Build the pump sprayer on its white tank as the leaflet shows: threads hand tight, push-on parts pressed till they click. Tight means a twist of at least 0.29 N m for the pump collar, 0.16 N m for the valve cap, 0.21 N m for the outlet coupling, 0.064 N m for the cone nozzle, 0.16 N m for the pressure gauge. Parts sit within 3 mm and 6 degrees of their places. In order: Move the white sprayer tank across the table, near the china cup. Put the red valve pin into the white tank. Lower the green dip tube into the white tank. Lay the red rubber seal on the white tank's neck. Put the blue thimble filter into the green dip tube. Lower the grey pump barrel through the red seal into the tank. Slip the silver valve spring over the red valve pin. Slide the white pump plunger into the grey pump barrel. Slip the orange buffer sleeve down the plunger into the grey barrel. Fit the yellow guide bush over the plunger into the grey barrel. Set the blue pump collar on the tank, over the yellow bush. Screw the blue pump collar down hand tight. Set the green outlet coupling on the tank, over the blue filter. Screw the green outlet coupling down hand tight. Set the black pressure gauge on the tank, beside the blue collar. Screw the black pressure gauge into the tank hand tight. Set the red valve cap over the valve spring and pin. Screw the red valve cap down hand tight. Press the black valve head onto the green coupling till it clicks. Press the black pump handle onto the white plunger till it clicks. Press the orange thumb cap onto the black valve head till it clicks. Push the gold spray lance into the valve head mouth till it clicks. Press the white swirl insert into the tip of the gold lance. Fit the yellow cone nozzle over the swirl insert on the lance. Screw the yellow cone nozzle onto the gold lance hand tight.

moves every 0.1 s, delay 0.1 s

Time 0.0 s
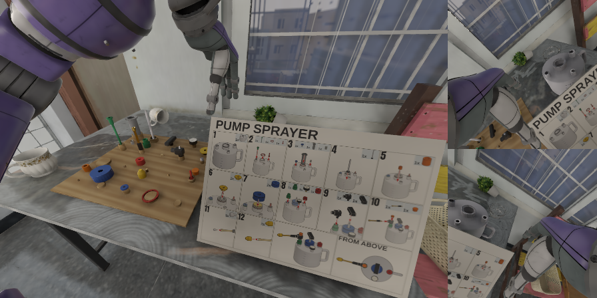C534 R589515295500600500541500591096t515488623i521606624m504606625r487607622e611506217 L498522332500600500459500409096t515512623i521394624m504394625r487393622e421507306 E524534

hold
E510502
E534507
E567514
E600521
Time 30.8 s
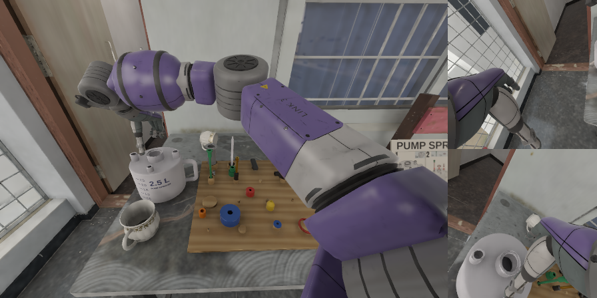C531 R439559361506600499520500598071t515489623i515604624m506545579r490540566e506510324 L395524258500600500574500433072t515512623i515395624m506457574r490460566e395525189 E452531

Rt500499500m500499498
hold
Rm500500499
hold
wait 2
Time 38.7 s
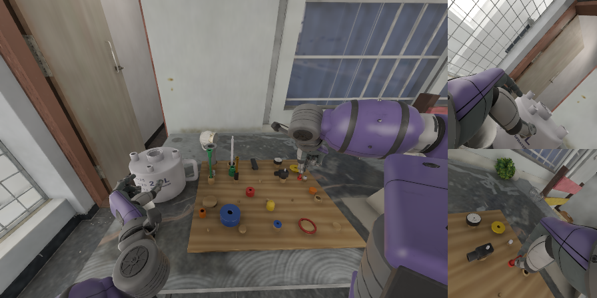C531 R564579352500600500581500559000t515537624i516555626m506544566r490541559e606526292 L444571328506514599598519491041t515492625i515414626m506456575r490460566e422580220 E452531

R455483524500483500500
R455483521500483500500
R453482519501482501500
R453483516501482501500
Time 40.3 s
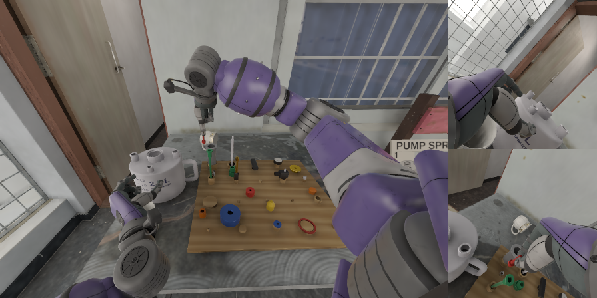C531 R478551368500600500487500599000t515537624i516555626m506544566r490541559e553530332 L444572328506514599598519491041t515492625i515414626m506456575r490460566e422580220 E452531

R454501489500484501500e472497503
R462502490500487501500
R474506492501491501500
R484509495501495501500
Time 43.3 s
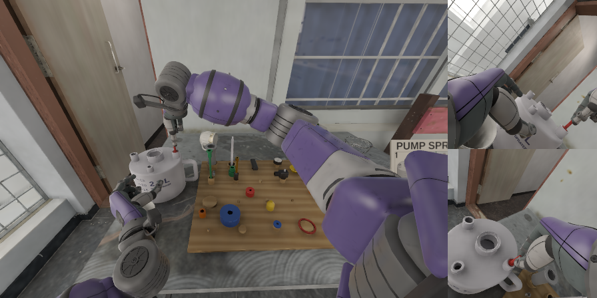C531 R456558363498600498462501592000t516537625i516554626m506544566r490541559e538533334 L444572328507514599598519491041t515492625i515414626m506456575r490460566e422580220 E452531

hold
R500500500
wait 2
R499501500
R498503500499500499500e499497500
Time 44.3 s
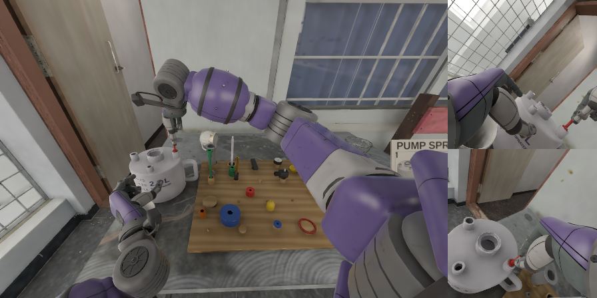C531 R456558363499600498462502592000t515537625i516554626m506544566r490541559e538532334 L444571328507514599598519491041t515492625i515414626m506456575r490460566e422580220 E452531

R500511500
R500507500
hold
hold
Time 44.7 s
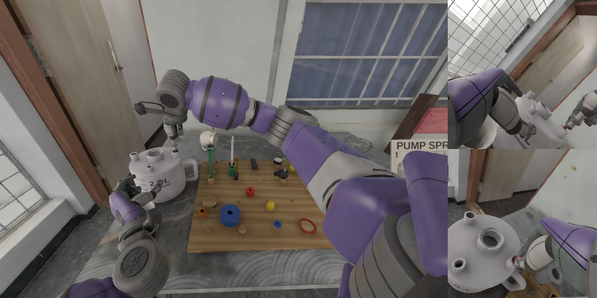C531 R456563363499600498462502592000t515537625i516554626m506544566r490541559e539534334 L444571328507514599598519491041t515492625i515414626m506456575r490460566e422580220 E452531

hold
R500500500500501500500t501504499i501497499
Rt500501500i500499500
Rt500499500i500501500
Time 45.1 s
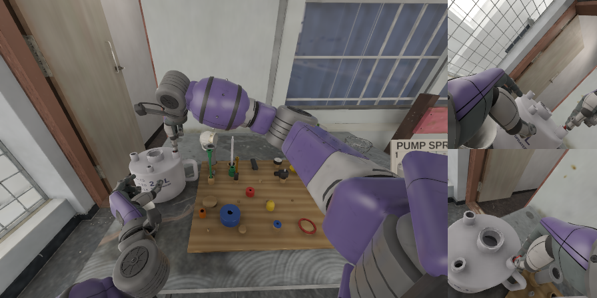C531 R456563363499600498463502593000t515537625i517555626m506544566r490541559e539534334 L444571328507514599598519491041t515492625i515414626m506456575r490460566e422580220 E452531

R500500500500499500500t500498500i500501500
Rt500497500i500502500
R500499500t500497500i499503500
R500494500t500494499i499507499m500500502r500499503
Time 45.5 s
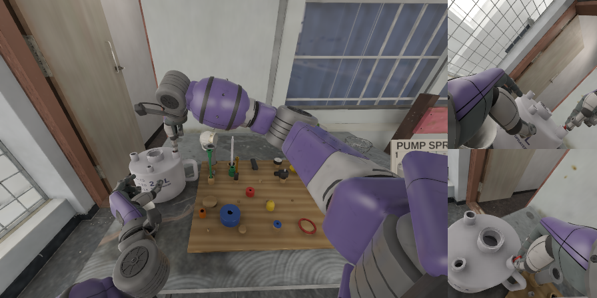C531 R456563363499600498462502592002t515534625i516557626m506544566r490541559e539534334 L444571328507514599598519491041t515492625i515414626m506456575r490460566e422580220 E452531

R500488500t500496499m500498504r500499505
R500484500m500498504r500499505
R500485500m500499504r500500504
R500491500
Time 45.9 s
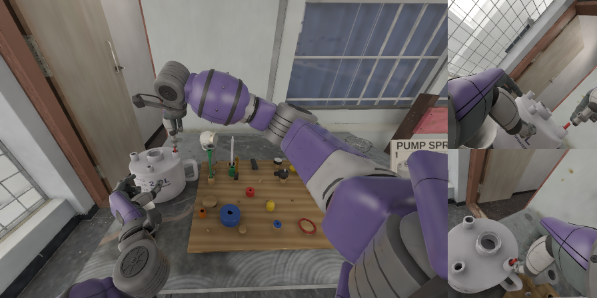C531 R456558363499600498462502592008t515530624i516563625m506542570r490540564e538533334 L444571328507514599598519491041t515492625i515414626m506456575r490460566e422580220 E452531

R500497500m500500502
Rm500501502r500500501
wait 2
Rt500496502i500506502m500500505
Rt499483503i500520503m499504522
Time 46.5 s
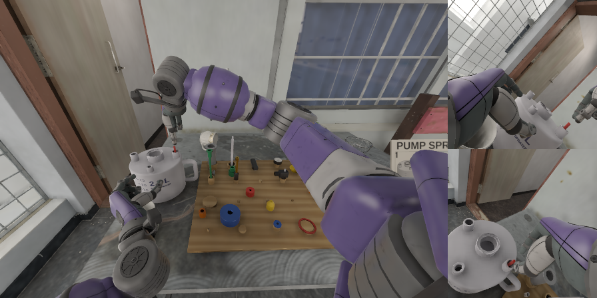C531 R456556363499600498462502592008t515530624i516564625m506543573r490540566e537532334 L444571328507514599598519491041t515492625i515414626m506456575r490460566e422580220 E452531

Rt500469501i502531501m498525543
Rt500465497i506532497m497553544
Rt501474496i506523496m500557527
Ri506511497m502536507
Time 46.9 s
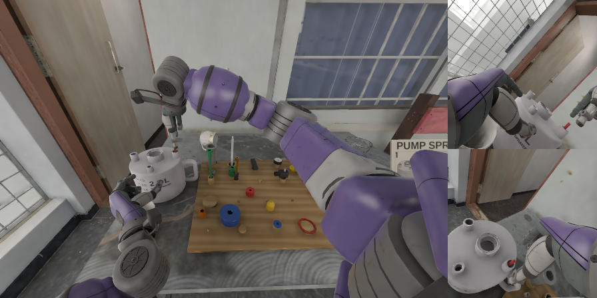C531 R456556363499600498462502592064t515501626i518594627m504567618r490540566e537532334 L444571328507514599598519491041t515492625i515414626m506456575r490460566e422580220 E452531

Ri503504499m502517500
hold
R501500500t500502501i501494501m501496500
R506500500500499500500t500508501i500488501m501488500
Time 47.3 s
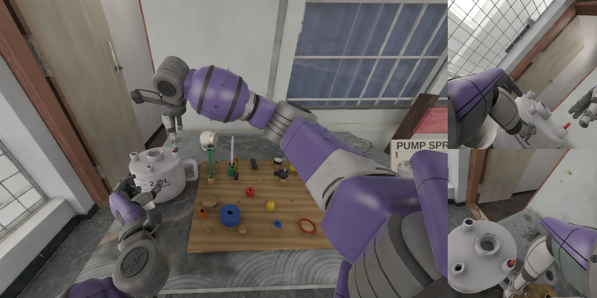C531 R456556363499600498462502592096t515488623i523606624m506606625r490540566e537532334 L444571328507514599598519491041t515492625i515414626m506456575r490460566e422580220 E452531

R512501500500496500500t500511501i500487500m500488500
R518502500500493500500t500514501i500488500m500488500
R525502500501492500500i500488500m500488500
R535503500501489500500i500488500m500488500
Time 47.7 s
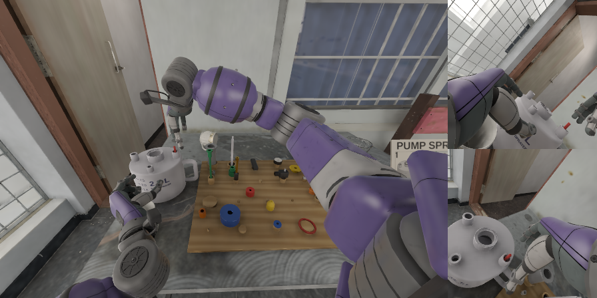C531 R461557363499600498457502590078t515499626i524591625m506592625r490540566e543533333 L444571328507514599598519491041t515492625i515414626m506456575r490460566e422580220 E452531

R543504500501486500500t500503498i500495500m500495500
R542503500501486500500t500508499i500497500m500495500
R536503500500488499500t499500500m500499500
R527502500500491499500t500504500i500496500m500495499r500500498
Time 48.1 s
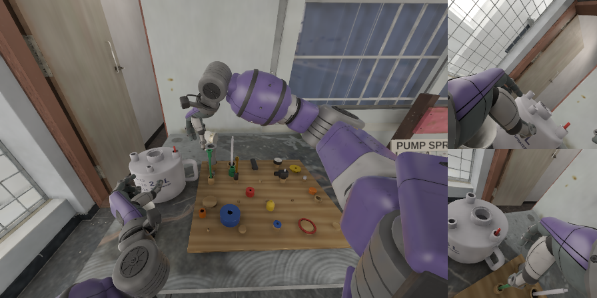C531 R477558363499600500440500580059t515507624i524581625m506582625r490540566e563533329 L444571328507514599598519491041t515492625i515414626m506456575r490460566e421580220 E452531

R517501500500494500500i500499500m500499500r500499500
R509501501t500505500r500500501
Rt500501500r500500501
Rt500504500i500498500m500498500r500500499
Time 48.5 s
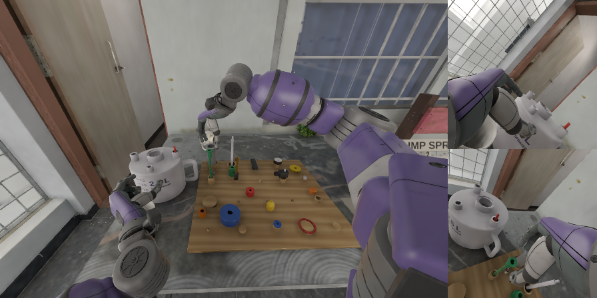C531 R486559363500600500433500574053t515511624i524579625m506579625r490540566e572533325 L444571328507514599598519491041t515492625i515414626m506456575r490460566e422580220 E452531

Rt500502500i500501500m500501500r500500499
R500501500t500504500i500498500m500498500
R499505499t500502500i500498500m500498500r500500501
R498510499t500505500i500495500m500495500
R499511499t500505500i500495500m500495500
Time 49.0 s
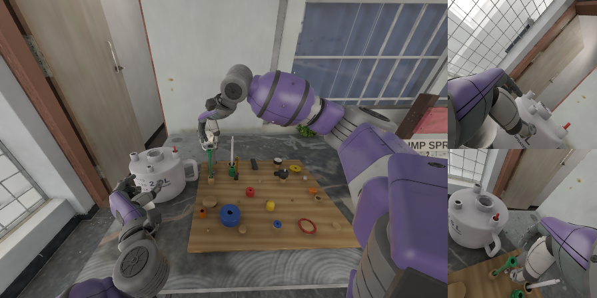C531 R486560363500600500433500574048t515515624i524577625m506577625r490540565e572533325 L444571328507514599598519491041t515492625i515414626m506456575r490460566e422580220 E452531

R500510499i500495500m500495500
R500510500t500504500i500495500m500495500
R500509500t500504500i500495500m500495500
R500505500t500504500i500495500m500495500
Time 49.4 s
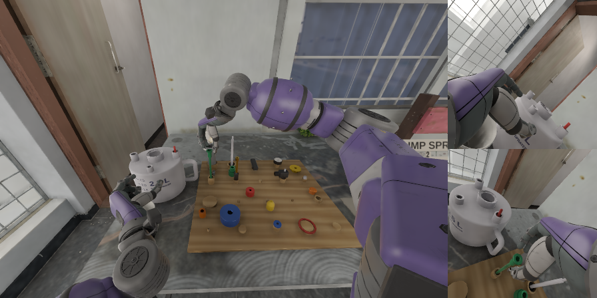C531 R486565363500600500433500574035t516520624i524570625m506570625r490540566e573534325 L444571328507514599598519491041t515492625i515414626m506456575r490460566e422580220 E452531

Rt499505500i500495500m500495500
Rt499505500i500495500m500495500
R500500500500499500500t500505500i500495500m500495500
R500500500500500500500t500505500i500495500m500495500
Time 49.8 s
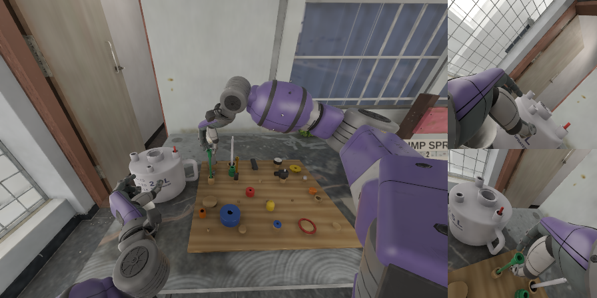C531 R486566363500600500433500574023t515526625i524564625m506564625r490540566e573534325 L444571328507514599598519491041t515492625i515414626m506456575r490460566e422580220 E452531

Rt500505500i500495500m500495500
Rt500503500i500495500m500495500
Rt500505499i500498499m500498499
Rt501512496i499496498m500496497r500500498
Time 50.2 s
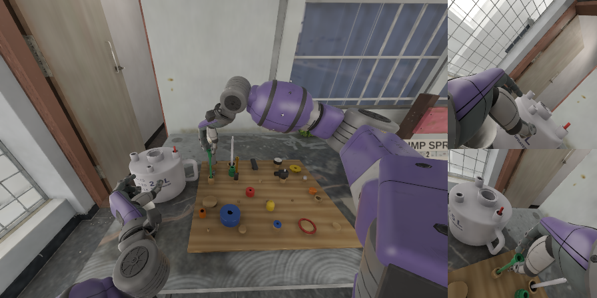C531 R486566363500600500433500574017t515528625i524560626m506560626r490540566e573534325 L444571328507514599598519491041t515492625i515414626m506456575r490460566e422580220 E452531

Rt502518494i499494497m500494496r500500497
Rt502518494i498492497m499492496r500500497
Rm499491496r500500497
R500500500r500500497
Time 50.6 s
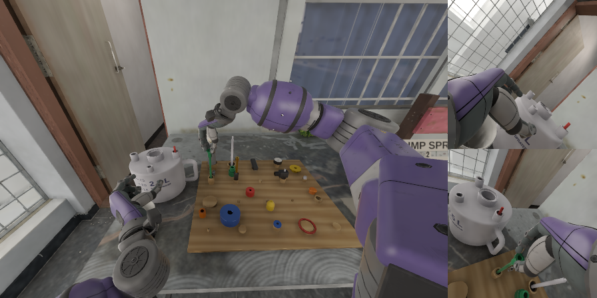C531 R486566363500600500433500574013t516532624i524559625m506561625r490540564e573534325 L444571328507514599598519491041t515492625i515414626m506456575r490460566e422580220 E452531

R500496500t500509497i500497499m500494498r500500497
R500490500t501511497r500500497
R500480500t500509498r500501497
R498472499t500506498i500499500m500496498r500501497e493493504
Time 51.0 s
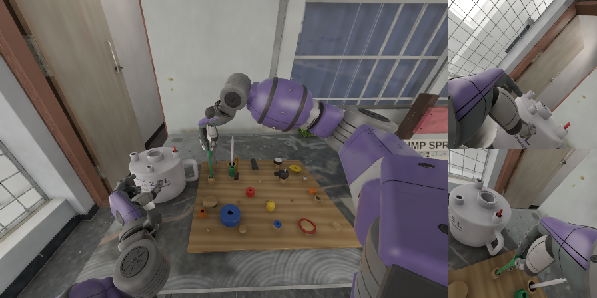C531 R486563363500600500433500574006t516536623i523555623m506559625r490540560e573533325 L444572328507514599598519491041t515492625i515414626m506456575r490460566e422580220 E452531

R493467496e488492506
R487464493r500501498e480492509
R480462490e472491511
R473461487
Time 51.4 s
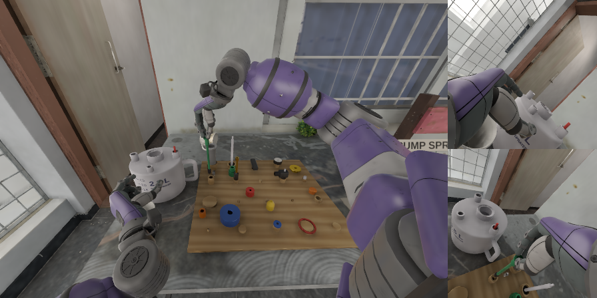C531 R483550361500600500433500574006t516536623i523555624m506559625r490541557e567530328 L444572328507514599598519491041t515492625i515414626m506456575r490460566e422580220 E452531

R468463486r500501500
R464467486
R459471488
R457476490e455481501
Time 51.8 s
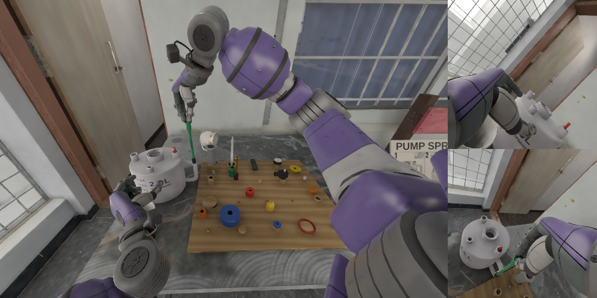C531 R469534356500600500433500574006t516536623i523555624m506559625r490543556e549525332 L444572328506514599598519491041t515492625i515414626m506456575r490460566e422580220 E452531

R454482493t500506498m500495498
R452486497t501508497i499498499m500494497
R450490501t500506498i500499500m500495498
R451494505t501508497i499498499m499494497
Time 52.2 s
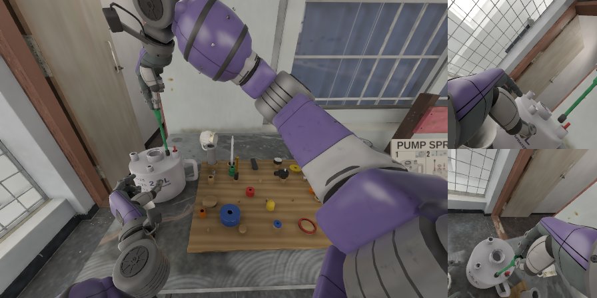C531 R449524352500600500433501574006t516536623i523555624m507559625r490543556e528517332 L444571328506513599598519491041t515492625i515414626m506456575r490460566e422580220 E452531

R454497509t501510497i499497499m499493497
R458500511
R468503511t501511496
R477504509
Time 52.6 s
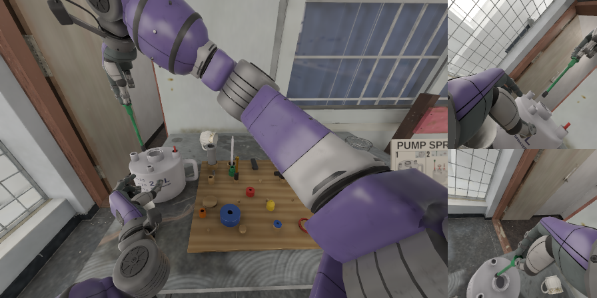C531 R427522356501600499433501574006t516536623i522555624m506559625r490543556e505512324 L444571328506514599598519491041t515492625i515414626m506456575r490460566e422580220 E452531

R485506507
R491508505
R496505503t501508497i500497499m500494497
Rt500505498i500499499m500495498
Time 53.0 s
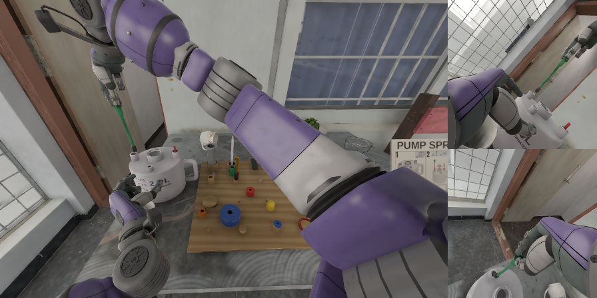C531 R421525358500600500433500574005t516537623i523555624m506559625r490543556e501512322 L444571328507514599598519491041t515492625i515414626m506456575r490460566e422580220 E452531

hold
hold
R500502500500500502500i500499500
R500504500500500503500
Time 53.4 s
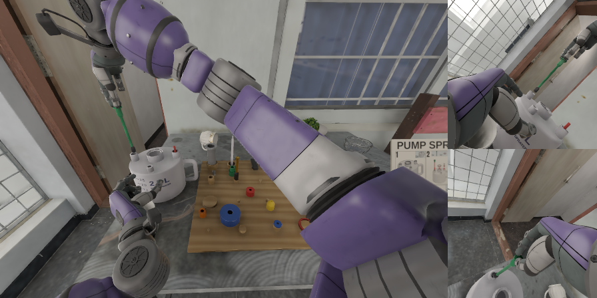C531 R421525359500600500433500574006t516536623i523555624m506559625r490543556e501512322 L444571328507514599598519491041t515492625i515414626m506456575r490460566e422580220 E452531

R500505500
R500506500
R500511500
R500516500e505506505
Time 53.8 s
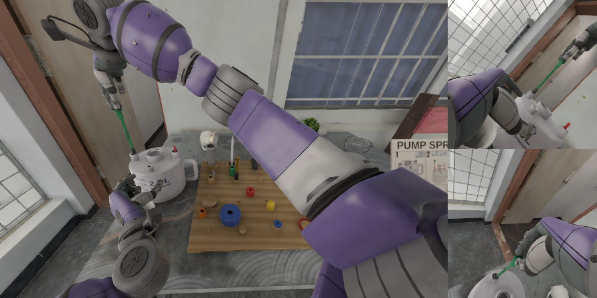C531 R420527358497600500433498574006t516536623i523555624m506559625r490543556e503514324 L444571328507514599598519491041t515492625i515414626m506456575r490460566e422580220 E452531

R500523500
R500528500
R500531500
R500530500
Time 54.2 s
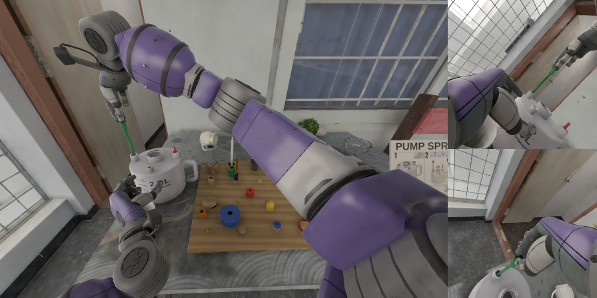C531 R420537359497600500433498574006t516536623i523555624m506559625r490543556e505520326 L444572328507514599598519491041t515492625i515414626m506456575r490460566e422580220 E452531

R500530500
R500530500
R500531500
R500530500e507514503
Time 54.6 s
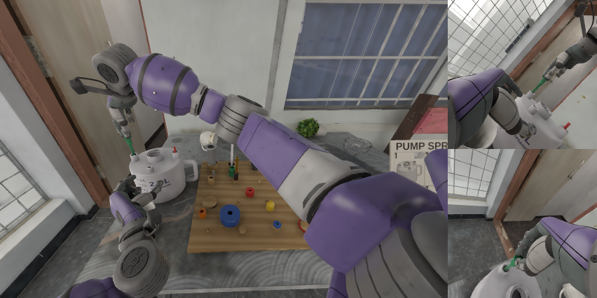C531 R420552358497600500433498574006t516536623i523555624m506559625r490543556e509530329 L444572328507514599598519491041t515492625i515414626m506456575r490460566e422580220 E452531

R500525500e506509503
R500520500
R500513500
R500508500
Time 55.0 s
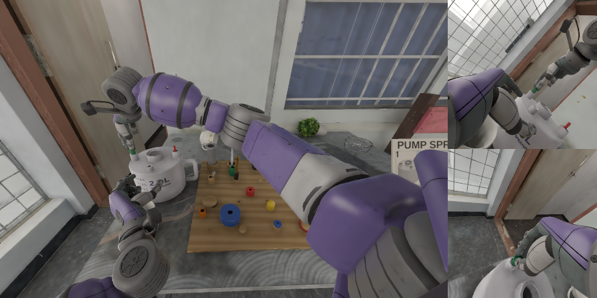C531 R421562358498600500433498574006t516536623i523555624m506559625r490543556e511533329 L444571328507514599598519491041t515492625i515414626m506456575r490460566e422580220 E452531

hold
R500502500
hold
hold
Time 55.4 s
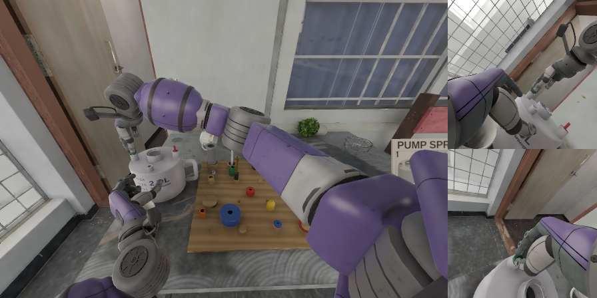C531 R421563358497600500433498574006t516536623i523555624m506559625r490543556e511533329 L444571328507514599598519491041t515492625i515414626m506456575r490460566e422580220 E452531

Rm500496498
Rt500501500i500503501m500500499r500499502
Rt499493501i501511501m500507500r500498506
Rt499487502i501515502m500512501r500497507
Rt499487502i501512501m500511501r500498507
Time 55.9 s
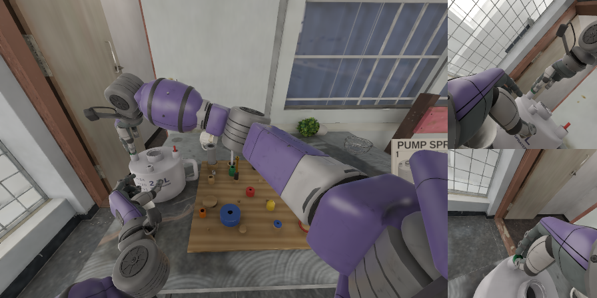C531 R420563358497600500433498574009t516535623i523559625m506560624r490541558e511533329 L444571328507514599598519491041t515492625i515414626m506456575r490460566e422580220 E452531

Rt500492501r500500505
hold
hold
hold
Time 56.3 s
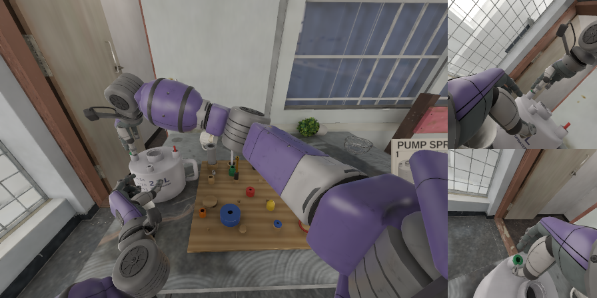C531 R420563358497600500433498574033t515523625i524571626m506571625r490540566e511533329 L444571328507514599598519491041t515492625i515414626m506456575r490460566e422580220 E452531

hold
hold
R506497500500498500500t500496500i500504500m500503500
R512493499500495500500t500491500i500509500m500509500
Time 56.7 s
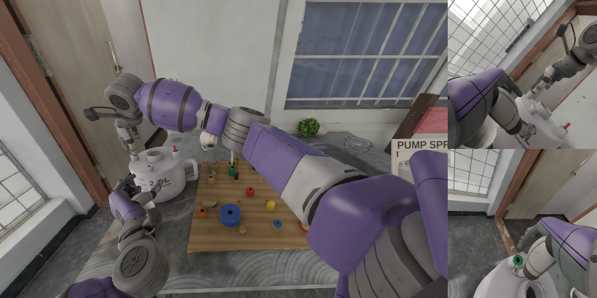C531 R420563358497600500433498574033t515523625i524571626m506571625r490540566e511533329 L444571328507514599598519491041t515492625i515414626m506456575r490460566e422580220 E452531

R519490499500492500500t500486500i500514500m500514500
R526489498500490500500t500483500i500516500m500517500
R534492497500486500500i500512500
R540494496500483500500
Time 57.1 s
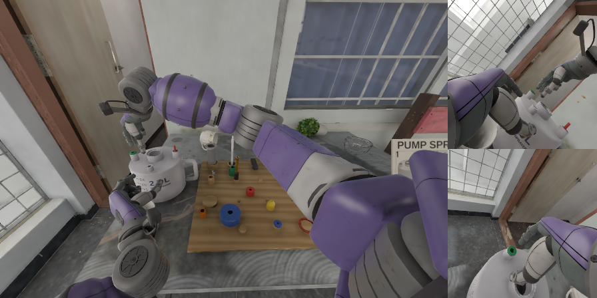C531 R430559357497600500423498564067t515506625i524588626m506588626r490540566e525534333 L444571328507514599598519491041t515492625i515414626m506456575r490460566e422580220 E452531

R544496495500482499500
R545497494499482499500
R545497493499481500500e545499498
R543498493500481500500e544497495
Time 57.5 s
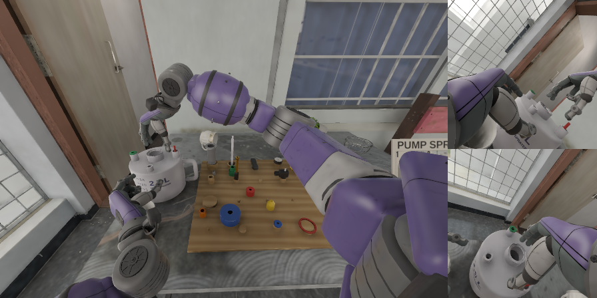C531 R450557355497600500409498541075t515502625i524591626m506591625r490540566e545535333 L444571328507514599598519491041t515492625i515414626m506456575r490460566e422580220 E452531

R543499492500482499500
R543503492499482499500
R544509491499481499500
R543514490499482499500
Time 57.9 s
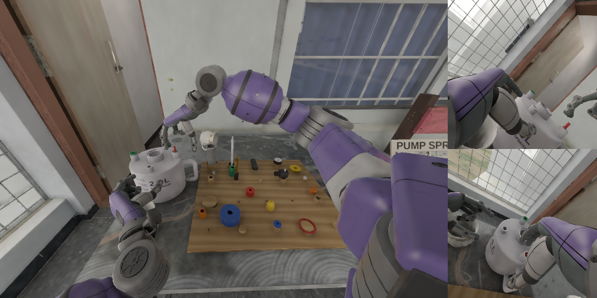C531 R466558352498600500402498518075t515502625i524591626m506591625r490540566e559535331 L444571328507514599598519491041t515492625i515414626m506456575r490460566e422580220 E452531

R544516489499482500500
R543516489499481500500
R542517488500481499500
R542517488500482499500
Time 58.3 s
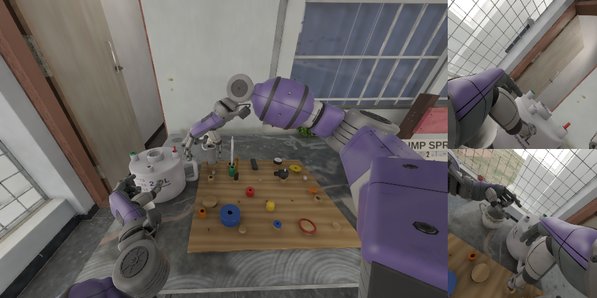C531 R488565347498600500401498486075t515502625i524591626m506592625r490540566e579533322 L444571328507514599598519491041t515492625i515414626m506456575r490460566e422580220 E452531

R542516487499482499500
R542517486499481499500
R542517486500481499500
R541516485500482500500
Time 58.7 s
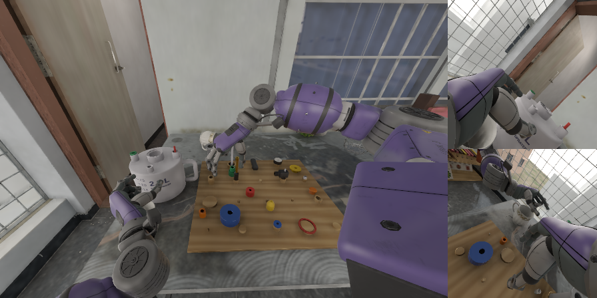C531 R504572341499600500407499462075t515502625i524591626m506592625r490540566e588529315 L444571328507514599598519491041t515492625i515414626m506456575r490460566e422580220 E452531

R542517483499482500500e518491481
R541517483499482499500e516494482
R540516484500482499500e514494483
R540516483500482499500
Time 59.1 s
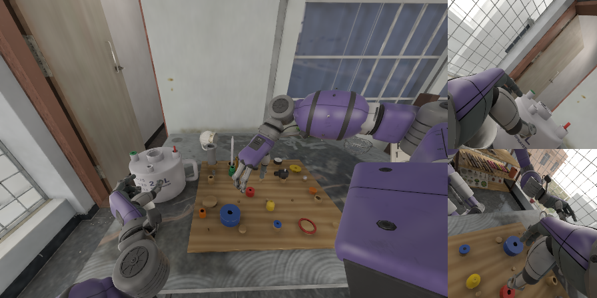C531 R524580333499600500423499436075t515502625i524591626m506592625r490540566e598524304 L444571328507514599598519491041t515492625i515414626m506456575r490460566e422580220 E452531

R541516481500482499500
R541516480500482499500
R539516480500482499500
R539516480500482499500
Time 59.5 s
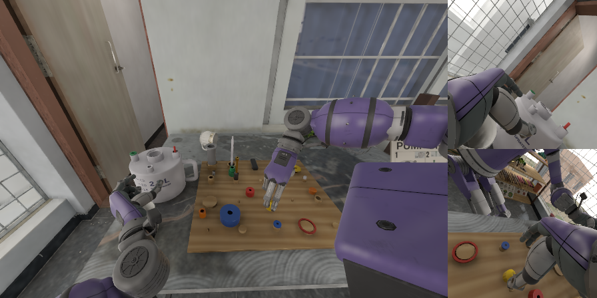C531 R540586326499600500441500419075t515502625i524591626m506592625r490540566e602521298 L444572328507514599598519491041t515492625i515414626m506456575r490460566e422580220 E452531

R535515481499483499500
R531513483500485499500
R523509487500489499500e506498488
R516506491500493499500
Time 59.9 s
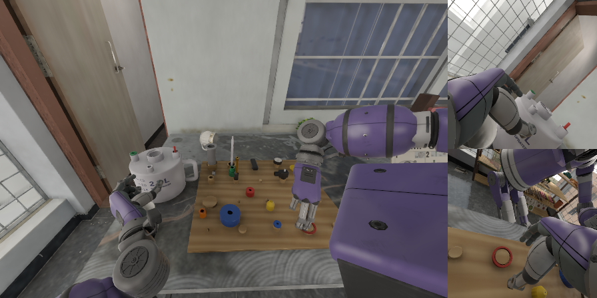C531 R557593317500600500465500406075t515502625i524591626m506592625r490540566e606518290 L444572328507514599598519491041t515492625i515414626m506456575r490460566e422580220 E452531

R507503496
R502501499500499500500
hold
hold
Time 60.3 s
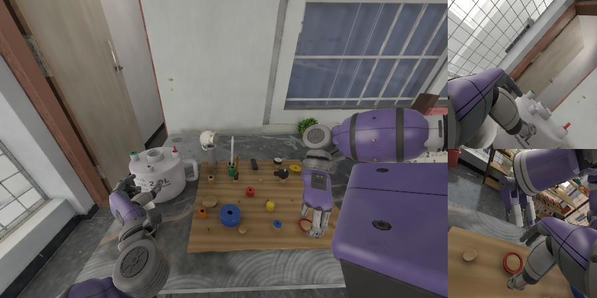C531 R560594315500600500469500405075t515502625i524591626m506592625r490540566e606517289 L444571328507514599598519491041t515492625i515414626m506456575r490460566e422580220 E452531

R499506500t500502500i500499500m500497500
R498511499t500504500i500497500m500495500
R498512499t500504500m500495500
R499511500t500504500i500497500m500495500
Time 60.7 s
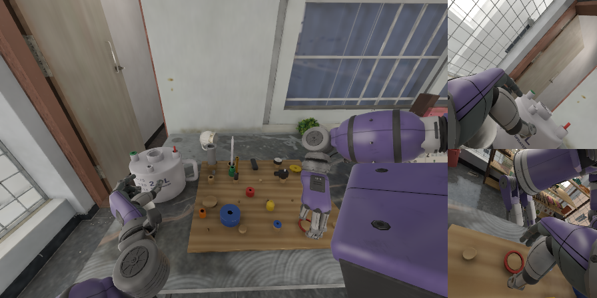C531 R560596315500600500469500405071t515504625i524590626m506589625r490540566e606518290 L444571328507514599598519491041t515492625i515414626m506456575r490460566e422580220 E452531

R500510500t500504500i500497500m500495500
R500508500t500504500i500497500m500495500
R500504500t500504500i500497500m500495500
Rt500504500i500496500m500495500
